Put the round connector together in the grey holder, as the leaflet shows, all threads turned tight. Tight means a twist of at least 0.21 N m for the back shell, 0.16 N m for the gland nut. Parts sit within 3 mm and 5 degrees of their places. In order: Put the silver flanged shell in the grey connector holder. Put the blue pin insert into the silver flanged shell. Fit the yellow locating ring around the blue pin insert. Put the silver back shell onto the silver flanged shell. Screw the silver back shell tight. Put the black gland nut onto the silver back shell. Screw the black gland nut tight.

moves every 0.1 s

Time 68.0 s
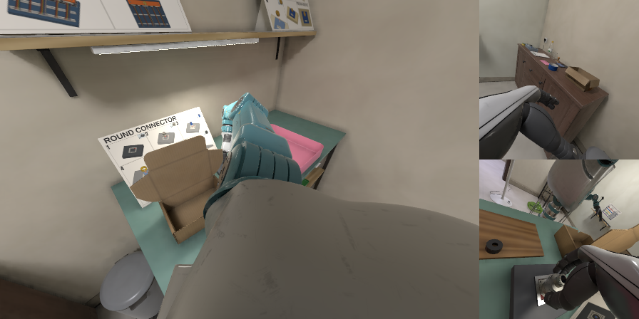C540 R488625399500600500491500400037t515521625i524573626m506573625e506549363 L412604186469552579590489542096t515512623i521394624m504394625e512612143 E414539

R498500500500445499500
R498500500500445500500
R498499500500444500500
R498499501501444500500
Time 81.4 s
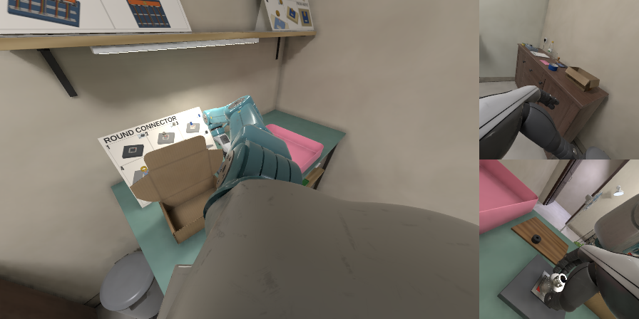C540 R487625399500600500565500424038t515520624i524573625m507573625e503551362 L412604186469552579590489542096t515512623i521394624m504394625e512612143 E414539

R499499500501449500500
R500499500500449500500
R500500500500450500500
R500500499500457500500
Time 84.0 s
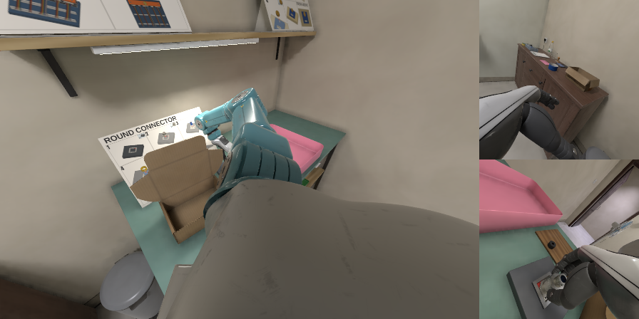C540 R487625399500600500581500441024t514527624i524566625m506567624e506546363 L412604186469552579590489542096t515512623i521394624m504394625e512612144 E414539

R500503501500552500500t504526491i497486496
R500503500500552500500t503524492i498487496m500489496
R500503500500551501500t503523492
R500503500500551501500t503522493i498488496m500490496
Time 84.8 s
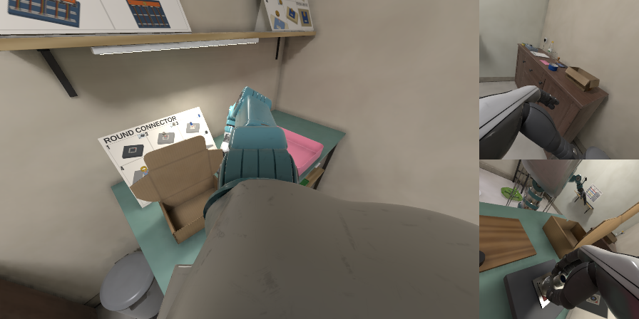C540 R487625399500600500448500415025t515527624i525567625m507567624e508545363 L412604186469552579590489542096t515512623i521394624m504394625e512612144 E414539

R500503500500550500500
R500503500500551501500
R500503500500552500500
R500502500500553500500
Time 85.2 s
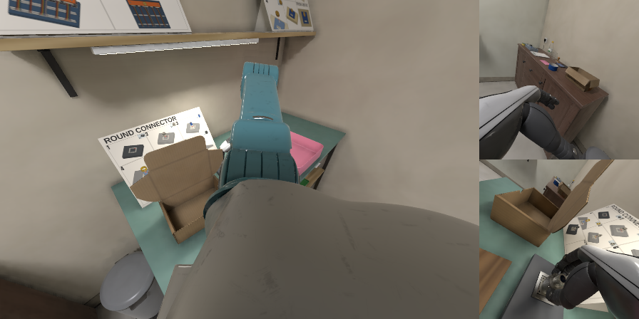C540 R487625399500600500403500474025t515526624i525566625m507566624e512528362 L412604186469552579590489542096t515512623i521394624m504394625e512612144 E414539

R500502500500553500500
R500502501500552500500t502521493m499493497
R500502500500547500500i498490497
R500503500500538500500
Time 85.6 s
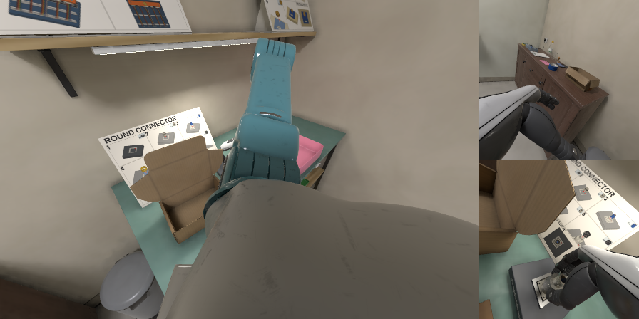C540 R487625399500600501411499545025t515526624i525566625m506566624e519516358 L412604186469552579590489542096t515512623i521394624m504394625e512612144 E414539

R501503499499524500500t502523493i497489497m500492498
R501502499499510500500t502525492i497488497m500492497
Rt502526491m500491496
Ri498487496m500490496
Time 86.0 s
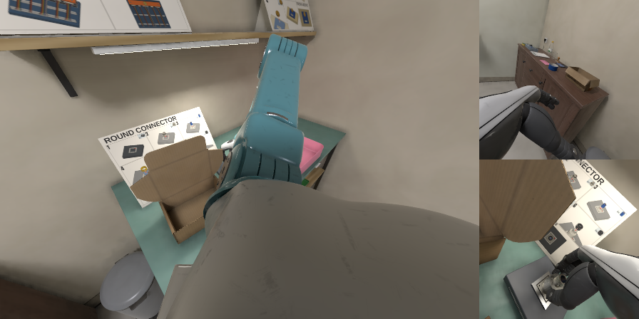C540 R487625399499600500418500558024t514527624i524566625m506566624e524515356 L412604186469552579590489542096t515512623i521394624m504394625e512612144 E414539

Rt503525492m500491497
Rt501513497i499494499m500495499
Rt500499500i499500500m500499500
R500501500i500501500m500501500
Rt500499500i500502500m500502500
R501500499t500499500i500502500m500502500
R501499499t500498500i500503500m500503500
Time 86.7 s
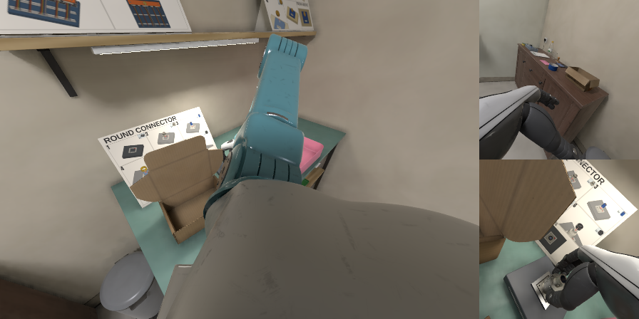C540 R487625398500600500418500558030t514524624i524569626m506568625e524515356 L412604186469552579590489542096t515512623i521394624m504394625e512612143 E414539

R500498501500494500500t500497500i500503500m500503500
R500499501501481500500i500503500
R500500501501466500500m500502500
R499501500500453500500t501499500
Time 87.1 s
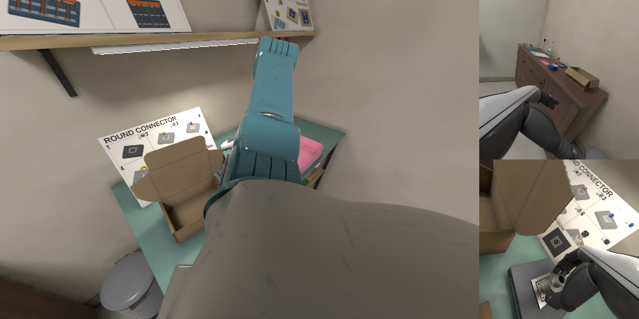C540 R487625399499600501406499533035t514521624i524572626m506571625e519517358 L412604186469552579590489542096t515512623i521394624m504394625e512612143 E414539

R500501499499446499500i500501500m500502501
R501501499499443499500
R501501499500443499500
R500501499500443500500
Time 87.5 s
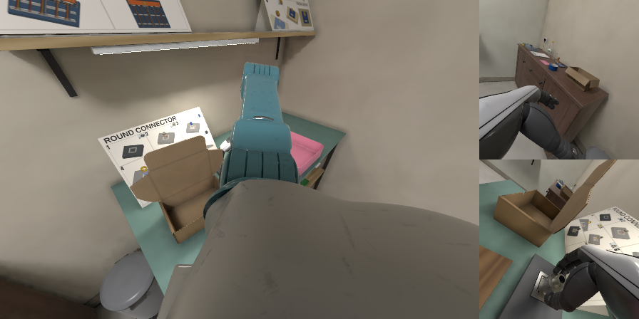C540 R487625399500600500412500452037t515521624i524573626m506573626e512530362 L412604186469552579590489542096t515512623i521394624m504394625e512612143 E414539

R500500500500446500500
R501500501500451499500
R501500501500454499500
R500501500500455500500
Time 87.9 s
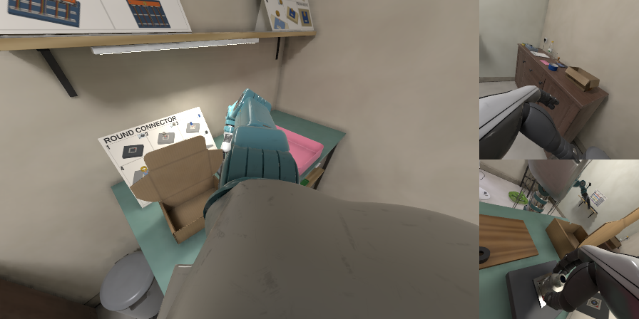C540 R488625399500600500470500405037t515521624i524573626m506573626e508548363 L412604186469552579590489542096t515512623i521394624m504394625e512612143 E414539

R499501500500455500500
R498500500501452500500
R497499500501447500500
R498499501500444500500
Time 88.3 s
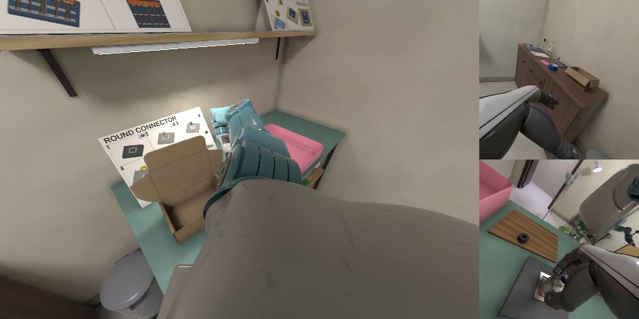C540 R488625399500600500541500409037t515521624i524573626m506573626e503552362 L412604186469552579590489542096t515512623i521394624m504394625e512612143 E414539

R498499501500443500500
R499500500500449500500
R500500499500459500500
R500500499500474500500
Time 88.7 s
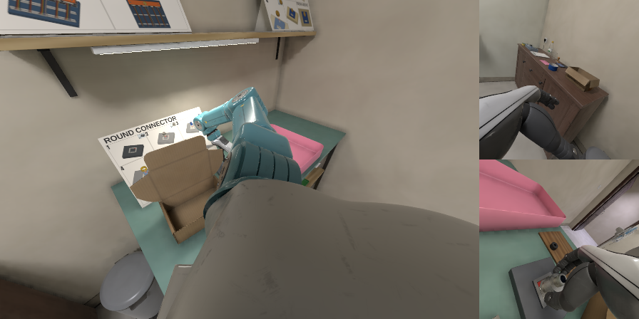C540 R487625399500600500592500461037t515521624i524573626m506573626e507544363 L412604186469552579590489542096t515512623i521394624m504394625e512612143 E414539

R500500500500489500500
hold
R500500500
hold
Rt500504501i500494500m500494500
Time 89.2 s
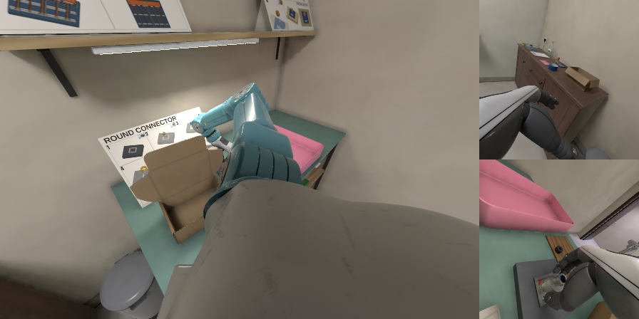C540 R487625399500600500596500471037t515521624i524573626m506573626e507543363 L412604186469552579590489542096t515512623i521394624m504394625e512612143 E414539

hold
Rt500504501i500494500m500494500
Rt500506500i500495500m500499500
Rt500508498i499496499m500496498
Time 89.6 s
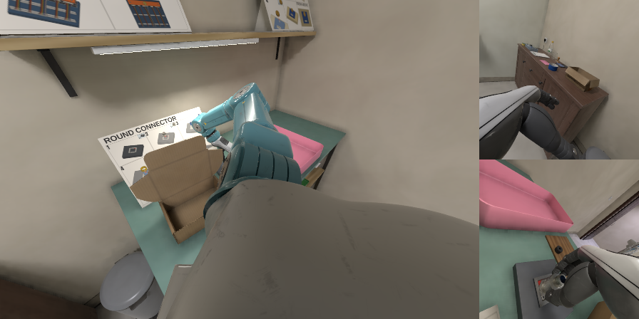C540 R487625399500600500596500470028t515525625i524567626m506568626e507543363 L412604186469552579590489542096t515512623i521394624m504394625e512612143 E414539

Rt501518494i499492497m500491496
R500500500500507500500t501519494i499491497m500490496
R500501500500519500500t501516495m500491497
R500502500500533500500t502518495i498490498m500490497
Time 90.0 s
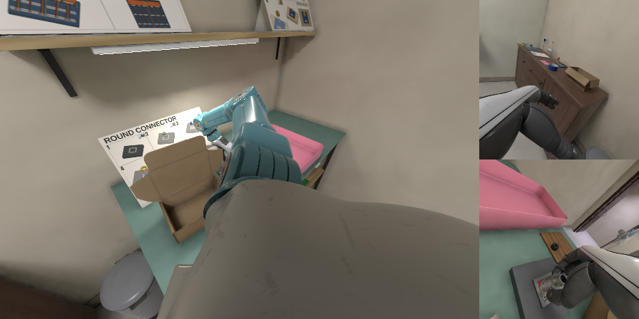C540 R487625399500600500588500452025t514527624i524566625m507568625e506545363 L412604186469552579590489542096t515512623i521394624m504394625e512612143 E414539

R500502501500545500500t503519494i498490497m499490496
R500502501500553500500t504521493i498489497m499488496
R500502500500555500500m499489496
R500502500500554500500
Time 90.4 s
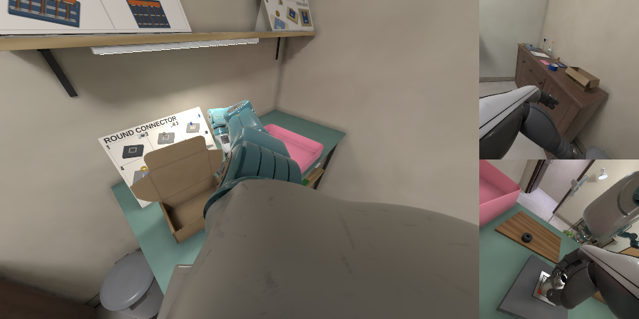C540 R487626399500600499529499404024t515527624i524566625m506567625e502554362 L412604186469552579590489542096t515512623i521394624m504394625e512612143 E414539

R500502500501551500500
R500502500501548500500
R500502500500545500500
R499502500500544500500
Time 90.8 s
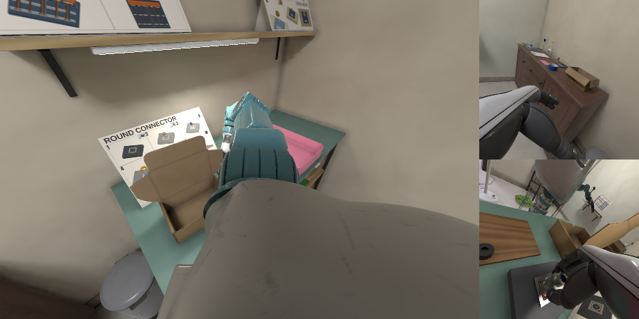C540 R487626399500600500460500408024t515527624i524566625m505566625e508549363 L412604186469552579590489542096t515512623i521394624m504394625e512612143 E414539

R499502500500546501500e508460501 Le500500500
R499502500500551501500
R500502500500555500500
R501502500500557500500
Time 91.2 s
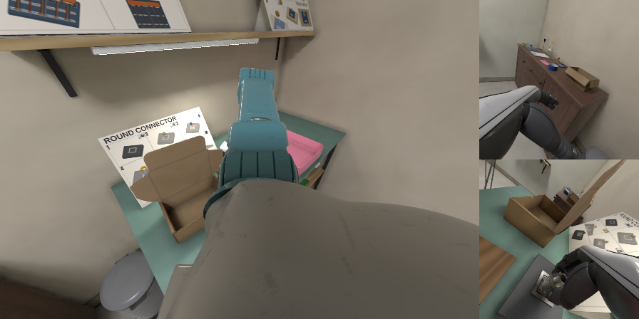C540 R487626399500600500408500462024t516527624i524566625m505566624e510531362 L412604186469552579590489542096t515512623i521394624m504394625e512612144 E414539

R500501500500557500500m500492497
R500501501500556500500
R501501500500549500500
R501502499500539500500
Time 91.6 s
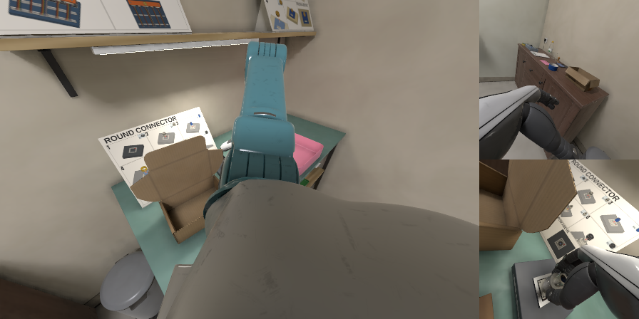C540 R487626399500600501407499537024t516527624i524566625m505566625e515517359 L412604186469552579590489542096t515512623i521394624m504394625e512612144 E414539

R501502499499524500500
R500501500499510500500t501521494
R500501500
hold
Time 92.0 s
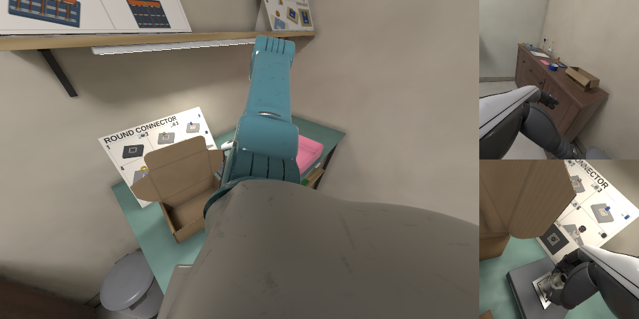C540 R487626398499600500414500551024t515527624i524566625m505566625e518515357 L412604186469552579590489542096t515512623i521394624m504394625e512612143 E414539

Rt502519494i498490497m501492497
Rt501509498i499495499m500496499
Rt500499500i500500501m499500500
R500500500i500501500m499501500
Rt500499500i500501500m500501500
R500499500t500498500i500502499m500502500
Rt500497500i500503500m500503500
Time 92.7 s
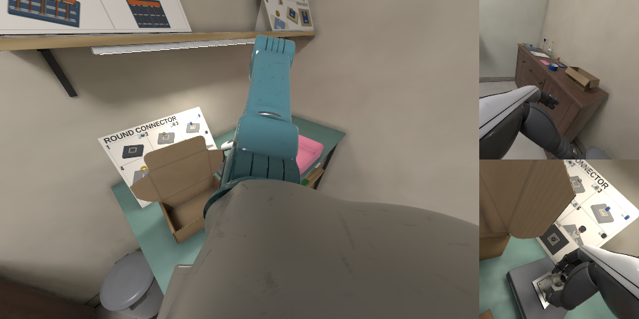C540 R487626398500600500414500551030t515524624i525569625m505569625e518515357 L412604186469552579590489542096t515512623i521394624m504394625e512612143 E414539

R500499501501492500500t500495500i499505500m501505500
R500499501501479500500t500497500
R499500501500465500500
R499500500500452500500
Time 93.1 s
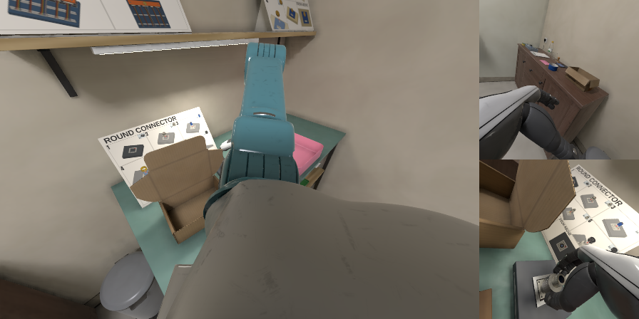C540 R487625399499600501401499514037t515521624i524573626m506573625e514518359 L412604186469552579590489542096t515512623i521394624m504394625e512612143 E414539

R500501499499446499500
R501501499499444499500
R501501500500445500500
R500500500500446500500
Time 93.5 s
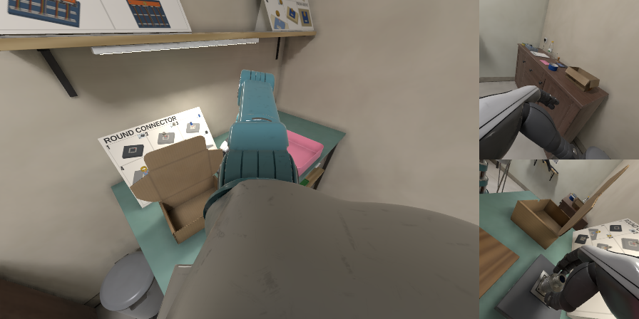C540 R487625399499600500423499436038t515521624i524574626m506573625e510532362 L412604186469552579590489542096t515512623i521394624m504394625e512612143 E414539

R500500500500449500500
R501500501500454499500
R501500501501458499500
R501501500501457500500
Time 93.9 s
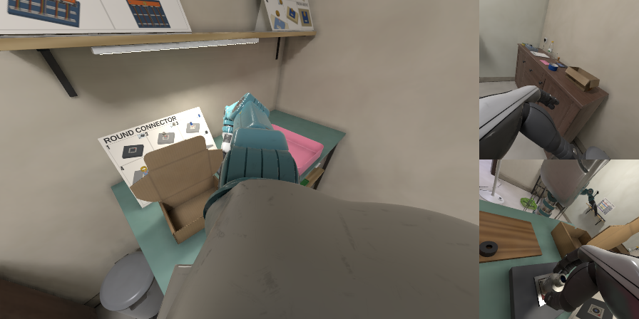C540 R488625399500600500481500402038t515521624i524574626m506573625e507549363 L412604186469552579590489542096t515512623i521394624m504394625e512612143 E414539

R499500500500455500500
R498500500500452499500
R498500500501447500500
R498499501501444500500
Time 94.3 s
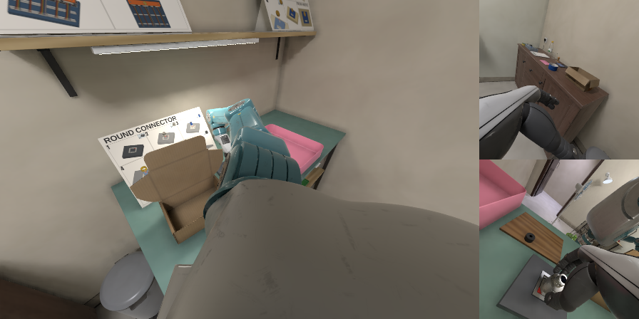C540 R488626399500600500553500415038t515521624i524574626m506573625e503553362 L412604186469552579590489542096t515512623i521394624m504394625e512612143 E414539

R499499501500444500500
R499500500500449500500
R500500499500459500500
R500500499500473500500
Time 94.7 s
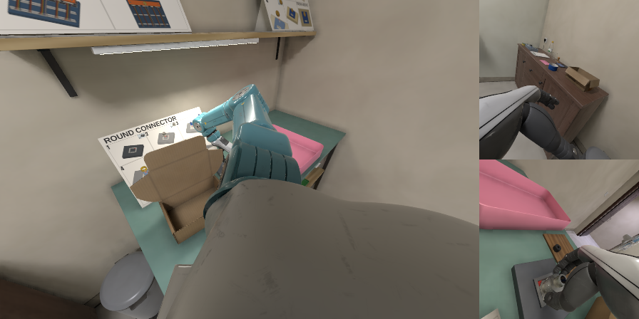C540 R487625399500600500595500469038t515521624i524574626m506573625e507544363 L412604186469552579590489542096t515512623i521394624m504394625e512612143 E414539

R499500500500488500500
R500500500500497500500
hold
hold
Rt500505500i500494500m500495500
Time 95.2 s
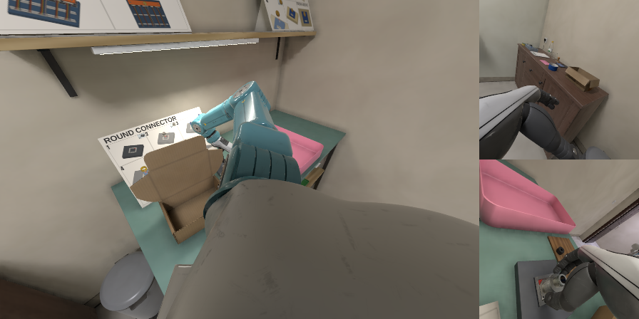C540 R487625399500600500597500475038t515521624i524574626m506573625e507542363 L412604186469552579590489542096t515512623i521394624m504394625e512612143 E414539

hold
Ri500494500m500495500
Rt500504500i500495500m500495500
Rt501504499i500497499m500498499
Rt502518495i499490497m500493497
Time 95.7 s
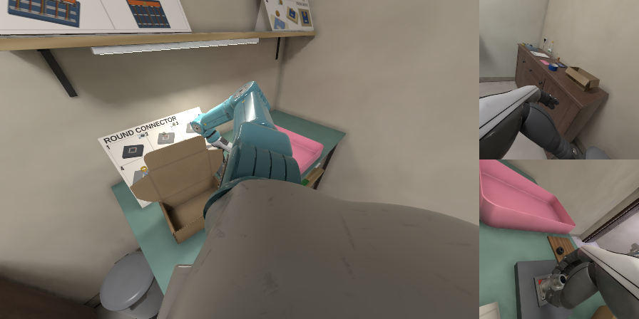C540 R487625399500600500597500475028t515525624i524567626m506567625e507542363 L412604186469552579590489542096t515512623i521394624m504394625e512612143 E414539

Rt503530489i498485495m500487494
Rt503531488i498484494m500486494
R500500500500506500500t503530489i497483495m500485495
R500501500500518500500t503529490m499486495
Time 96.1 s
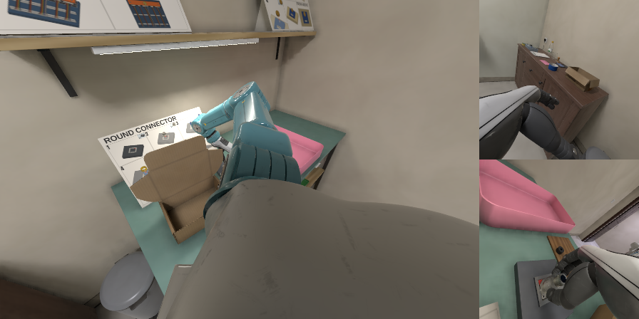C540 R487626399500600500596500472024t515527624i525566625m507567624e507542363 L412604186469552579590489542096t515512623i521394624m504394625e512612143 E414539

R500501501500532500500t503528490i497485495
R500502501500545500500t503525492i498486496m499488496
R500503500501553500500t503521493i498488496m500490496
R500503500501556500500t503518495i498489497m500492497
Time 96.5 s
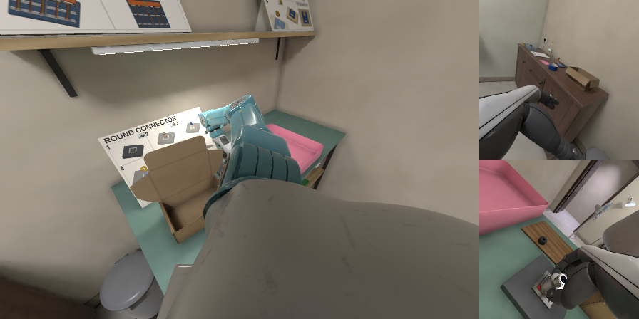C540 R487626399500600500562500421024t514527624i524566625m506567625e504551363 L412604186469552579590489542096t515512623i521394624m504394625e512612144 E414539

R500503500500555500500t503517495i498491497
R500503500500551500500t502516496m500493498
R500503501500547500500
R500502501500544500500t502520494i498488497m500491497
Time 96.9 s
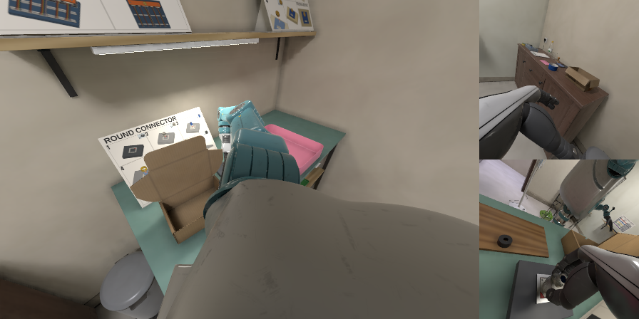C540 R487626399500600500490500401025t515527624i524567625m506566625e505554362 L412604186469552579590489542096t515512623i521394624m504394625e512612144 E414539

R499502501500541501500t502523493i498487497m500490497
R499502500500540501500i498486496m500489496
R499502500500544500500e504461500 Le500500500
R499503500500548500500i498487496m500491496
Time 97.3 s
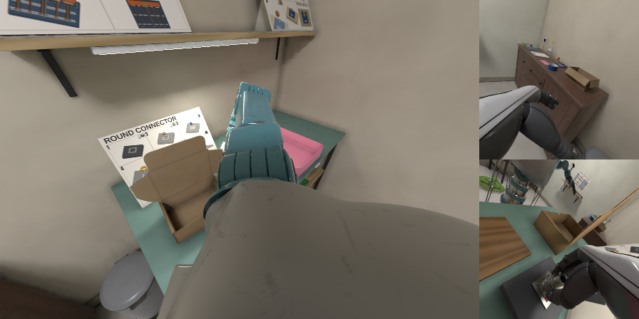C540 R487626399500600500434500425024t516527624i524566625m506566624e508539363 L412604186469552579590489542096t515512623i521394624m504394625e512612144 E414539

R500502500500552500500
R500502501500555500500t500522493i498489496m500492497
R500502501500557500500
R500502501500557500500
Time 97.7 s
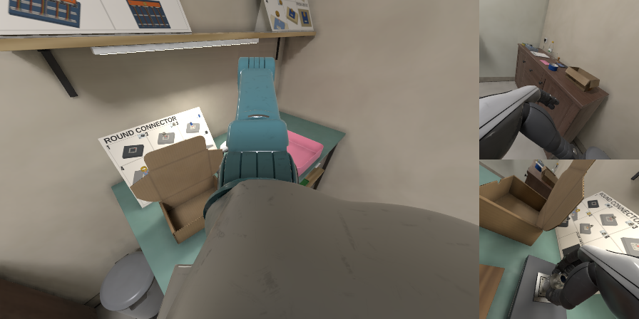C540 R487626399499600500400499496024t516526624i524566625m506565624e510523361 L412604186469552579590489542096t515512623i521394624m504394625e512612144 E414539

R501502500500549500500
R501502500500537500500t501524492i498488497m500491497
R501502500500522499500
hold
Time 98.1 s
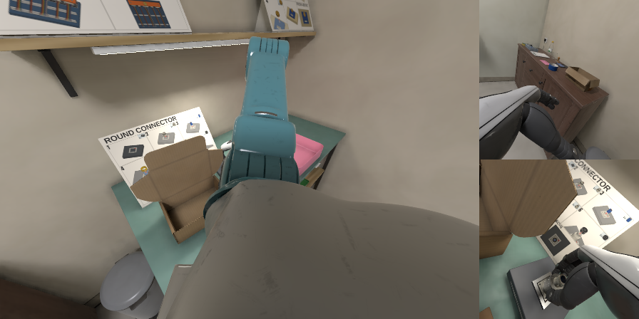C540 R487626399500600500413500550024t515526624i524566625m506566624e515515358 L412604186469552579590489542096t515512623i521394624m504394625e512612144 E414539

hold
R501502500500500500500
Rt502522493i498489497m500492497
Rt501519495i499490498m500493498
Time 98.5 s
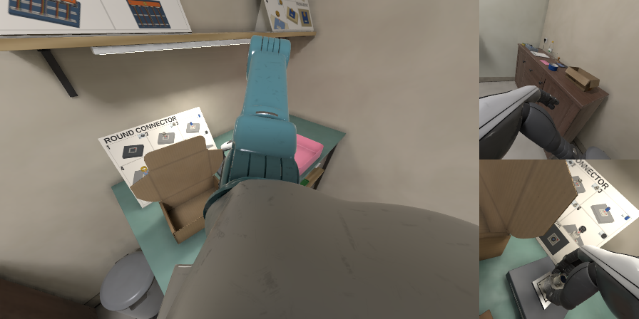C540 R487626399499600500414499551025t515526624i524566626m506566625e516515358 L412604186469552579590489542096t515512623i521394624m504394625e512612144 E414539

Rt500508498i499496499m500497499
R501501500t500499500i500500499m500501500
Rt500499500i500501500
R501500500t500499500i500502500m500502500
Rt500498500i500502500m500502500
R500499500500499500500t500496500i499505500m500504500
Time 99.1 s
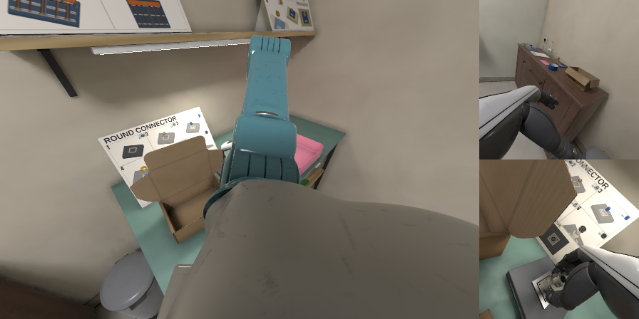C540 R487626399500600500414500551030t515524624i524569625m506569625e516515357 L412604186469552579590489542096t515512623i521394624m504394625e512612143 E414539

R500499500500490500500t500496500m500504500
R500499501500477500500i500503500
R499500501500463500500
R499501500500452500500
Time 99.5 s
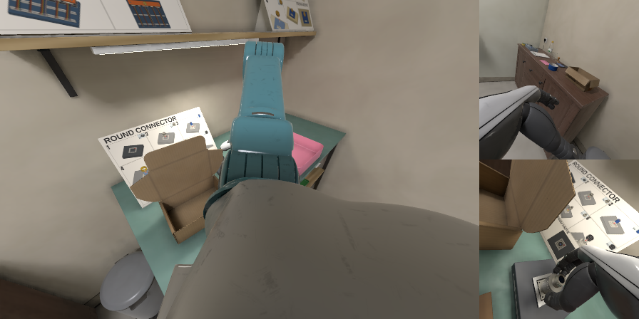C540 R487625399499600501402499520037t515520624i524573625m506572625e513518359 L412604186469552579590489542096t515512623i521394624m504394625e512612143 E414539

R500501499500447499500m501501500
R501501499500446499500
R501501499499446500500
R500501500499446500500
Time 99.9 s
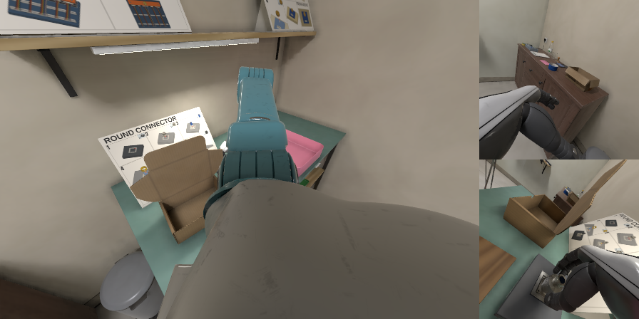C540 R487626399499600500418499443038t515520624i524573625m507573625e510533362 L412604186469552579590489542096t515512623i521394624m504394625e512612143 E414539

R501500501500452499500
R501500501501459499500
R501500501501462500500
R501500501500461500500
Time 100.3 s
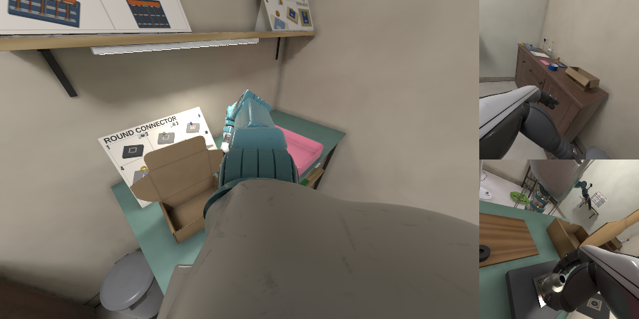C540 R487626399499600500470500405038t515520624i524573625m507573625e508549363 L412604186469552579590489542096t515512623i521394624m504394625e512612143 E414539

R500500500500460499500
R498500500501457499500
R498500500501451500500
R499500500500447500500
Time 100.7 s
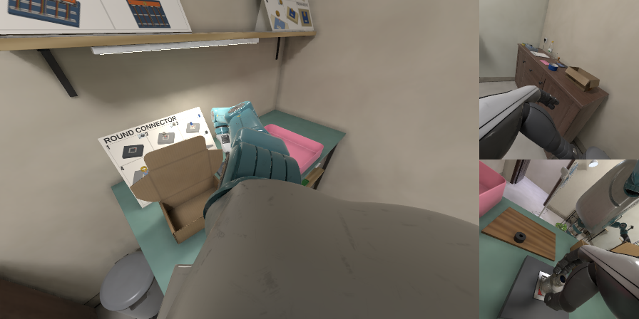C540 R487626399499600500535500406038t515520624i524573625m507573625e503554362 L412604186469552579590489542096t515512623i521394624m504394625e512612143 E414539

R500500501501446499500
R500500500501449500500
R500499499500459500500
R500499499500472500500
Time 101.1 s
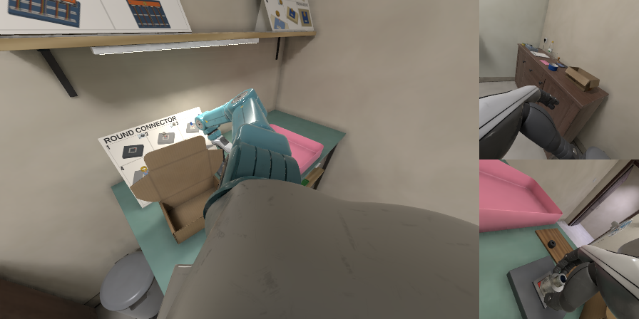C540 R487625399500600500589500454038t515520624i524573625m507573625e506545363 L412604186469552579590489542096t515512623i521394624m504394625e512612143 E414539

R499500500500487500500
hold
R500501500500500500500
hold
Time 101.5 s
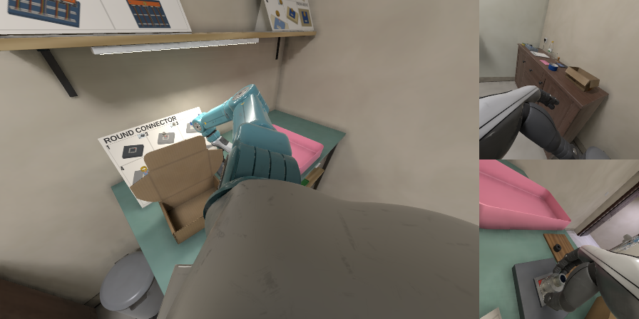C540 R487626399500600500594500465038t515520624i524573625m507573625e507543363 L412604186469552579590489542096t515512623i521394624m504394625e512612143 E414539

hold
Rt500504500i500496500m500496500
Ri500495500
Rt500504500i500495500m500496500
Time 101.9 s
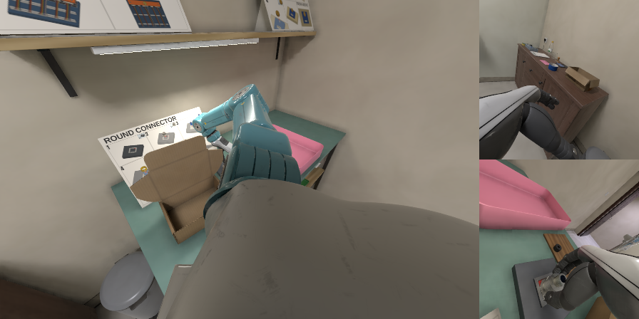C540 R487626399500600500594500465031t515523624i524569625m507570625e507543363 L412604186469552579590489542096t515512623i521394624m504394625e512612143 E414539

Rt500504500i500495500m500496500
Ri500496500m500495500
Rt500503500i500501500m500501500
Rt501509498i499495498m499496498
R499500500t502522493i498488496m499489495
Rt503531488i497482494m499483493
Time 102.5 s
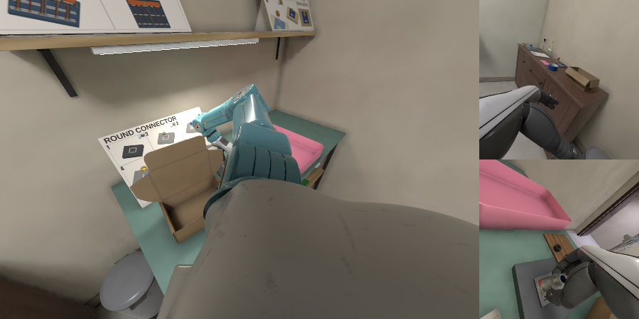C540 R487626399500600500594500465025t515527624i524567625m506568625e507543363 L412604186469552579590489542096t515512623i521394624m504394625e512612143 E414539

Rm499485495
R500500500500504500500
R500500500500515500500t503528489i498483495
R500501500500528500500t503526491i498484496
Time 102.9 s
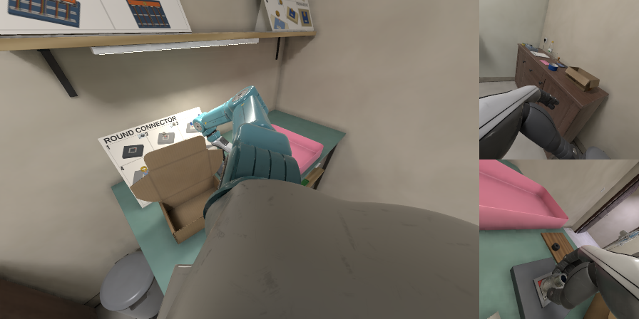C540 R487626399500600500590500456023t515528623i524567625m505567625e506545363 L412604186469552579590489542096t515512623i521394624m504394625e512612143 E414539

R500502500500539500500t503523492i498485496m501487495
R500502500500547500500t503521493i498487496m501489496
R500502500500550501500t502518495i498489497m500491497
R500503500500550501500t502516495i498491497m500492497
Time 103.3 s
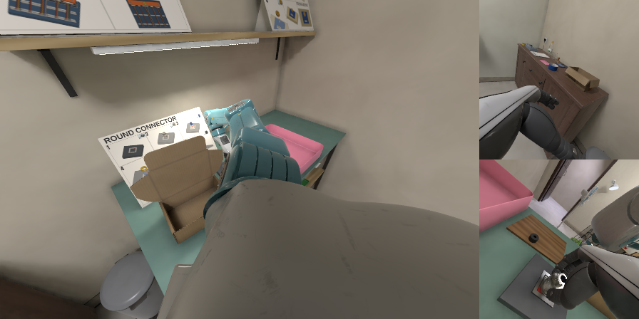C540 R487626399500600500544500410024t514527624i524566625m506567625e503554362 L412604186469552579590489542096t515512623i521394624m504394625e512612143 E414539

R500503501500550500500t502515496i498491498m500493498
R500502501500548500500t502514496i499492498
R500502501500542500500t502518495i499490497m500492497
R499502500500537500500t502520494i498488497m499490497
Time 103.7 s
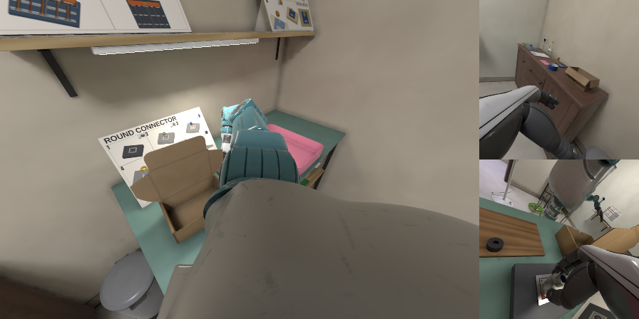C540 R487626399500600500476499403024t515527624i524566625m507567625e507552363 L412604186469552579590489542096t515512623i521394624m504394625e512612144 E414539

R499502500500537500500t502521494
R499502500500540500500e503463501 Le500500500
R499502500500543500500
R500502501501547500500m500492497
